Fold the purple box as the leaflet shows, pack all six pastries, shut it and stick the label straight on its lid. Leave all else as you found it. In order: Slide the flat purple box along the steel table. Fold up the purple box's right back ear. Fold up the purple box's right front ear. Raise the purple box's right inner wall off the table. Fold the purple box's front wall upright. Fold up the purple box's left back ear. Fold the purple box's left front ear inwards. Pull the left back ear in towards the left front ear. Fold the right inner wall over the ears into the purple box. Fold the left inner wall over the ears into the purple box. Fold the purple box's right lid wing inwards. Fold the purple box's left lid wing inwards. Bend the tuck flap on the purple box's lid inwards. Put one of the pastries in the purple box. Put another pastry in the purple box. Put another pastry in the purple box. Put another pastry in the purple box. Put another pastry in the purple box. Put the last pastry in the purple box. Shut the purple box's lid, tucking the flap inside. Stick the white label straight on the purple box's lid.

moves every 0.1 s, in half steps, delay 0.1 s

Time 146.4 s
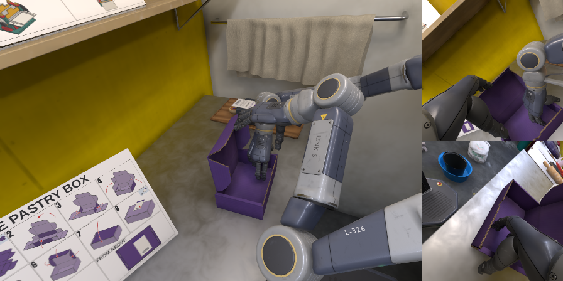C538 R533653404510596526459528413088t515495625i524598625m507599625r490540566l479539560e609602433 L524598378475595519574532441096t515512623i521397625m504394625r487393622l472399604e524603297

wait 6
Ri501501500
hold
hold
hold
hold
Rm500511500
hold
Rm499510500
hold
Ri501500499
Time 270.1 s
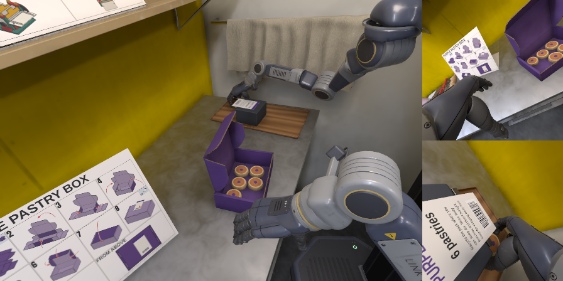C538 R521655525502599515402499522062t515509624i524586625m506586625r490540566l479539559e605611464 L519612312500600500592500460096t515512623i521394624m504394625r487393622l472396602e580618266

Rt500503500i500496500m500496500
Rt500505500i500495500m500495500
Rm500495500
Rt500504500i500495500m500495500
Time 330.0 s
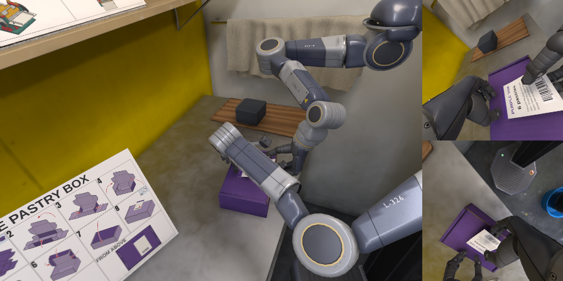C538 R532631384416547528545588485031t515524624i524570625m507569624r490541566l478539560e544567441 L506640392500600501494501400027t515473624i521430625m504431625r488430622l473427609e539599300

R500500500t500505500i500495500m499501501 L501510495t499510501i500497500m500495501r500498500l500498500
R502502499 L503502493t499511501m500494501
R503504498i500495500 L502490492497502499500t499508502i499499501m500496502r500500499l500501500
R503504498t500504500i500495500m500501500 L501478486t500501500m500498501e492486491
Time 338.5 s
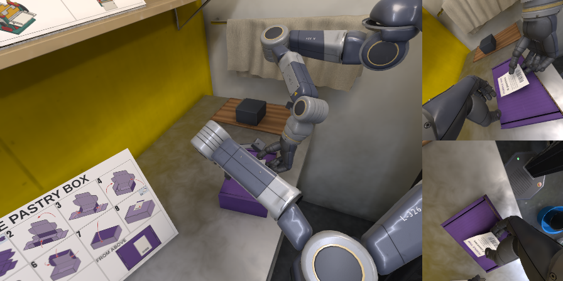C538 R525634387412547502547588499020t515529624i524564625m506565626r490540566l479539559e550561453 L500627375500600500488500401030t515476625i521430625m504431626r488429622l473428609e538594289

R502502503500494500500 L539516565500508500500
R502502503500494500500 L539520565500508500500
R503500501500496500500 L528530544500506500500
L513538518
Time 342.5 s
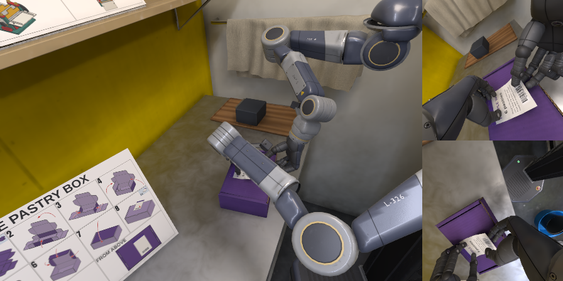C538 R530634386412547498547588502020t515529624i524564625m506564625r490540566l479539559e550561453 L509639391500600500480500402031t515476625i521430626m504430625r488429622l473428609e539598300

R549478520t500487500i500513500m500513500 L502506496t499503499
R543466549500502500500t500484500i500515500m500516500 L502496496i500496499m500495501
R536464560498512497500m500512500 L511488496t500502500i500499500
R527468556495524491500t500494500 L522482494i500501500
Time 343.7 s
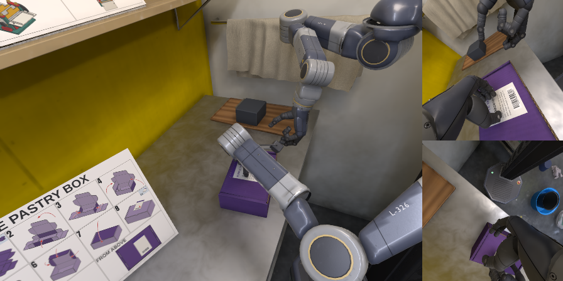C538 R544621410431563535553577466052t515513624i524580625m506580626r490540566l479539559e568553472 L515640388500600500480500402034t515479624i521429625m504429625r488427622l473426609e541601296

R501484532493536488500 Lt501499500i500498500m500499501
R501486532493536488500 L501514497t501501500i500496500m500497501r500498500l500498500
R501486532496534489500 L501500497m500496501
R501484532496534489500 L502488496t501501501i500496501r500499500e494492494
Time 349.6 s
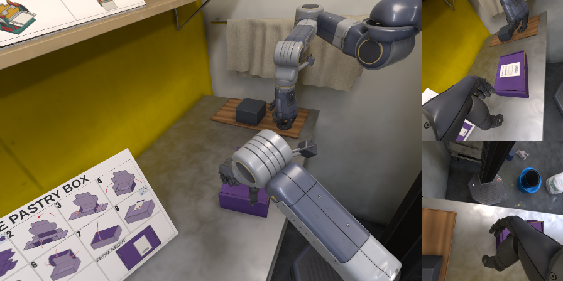C538 R546615425467577555540564434052t515513624i524580625m506580626r490540566l479539559e584551480 L510612342500600500528500404052t515487624i521419625m504419626r487419622l473417609e555598263

hold
hold
hold
hold
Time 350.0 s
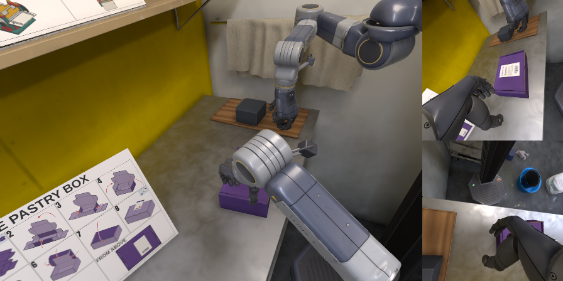C538 R546615425467577555540564434052t515513624i524580625m506580626r490540566l479539559e584551480 L510612342500600500527500404052t515487624i521419625m504419626r487419622l473417609e555598263

done
